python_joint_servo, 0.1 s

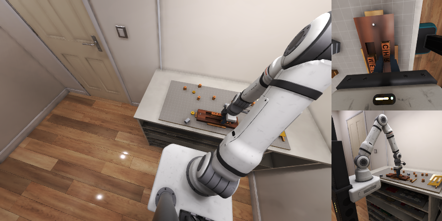R joints 18 28 132 0 20 71, 423 -120 902, 0 0 -100, -100 -1 0, 18. Torso joints 557. Base. Camera -9 168 1574, 52 14 -84, 26 -97 0
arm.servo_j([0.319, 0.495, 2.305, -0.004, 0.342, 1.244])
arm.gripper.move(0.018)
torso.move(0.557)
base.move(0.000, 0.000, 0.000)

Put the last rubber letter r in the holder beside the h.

arm.servo_j([0.319, 0.495, 2.305, -0.003, 0.342, 1.251])
arm.gripper.move(0.033)
